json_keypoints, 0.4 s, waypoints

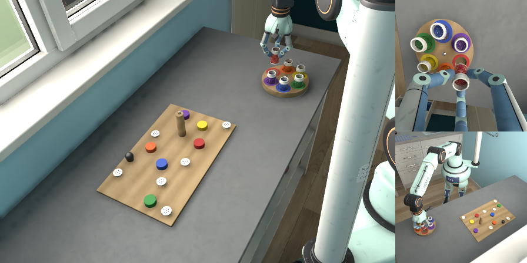R 665 -58 120, 0 0 -100, 90 44 1, 27, tips 0 -22 146, 18 10 146, -20 11 146. Base. Camera -308 482 854, 68 -16 -72, -29 -96 -6
{"arm": {"points": [664.4, -58.5, 239.7, 643.7, -68.5, 119.6, 686.2, -47.8, 119.9], "thumb": [0.0, -21.8, 145.6], "index": [17.6, 9.7, 146.2], "middle": [-19.9, 11.2, 146.0]}, "base": [0.0, 0.0, 0.000]}

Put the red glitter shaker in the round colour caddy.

{"arm": {"points": [663.7, -57.0, 234.1, 650.2, -64.8, 114.0, 679.5, -50.7, 114.2], "thumb": [0.0, -12.4, 141.7], "index": [4.9, 2.7, 140.3], "middle": [-6.7, 3.5, 140.0]}, "base": [-0.1, -0.3, 0.000]}
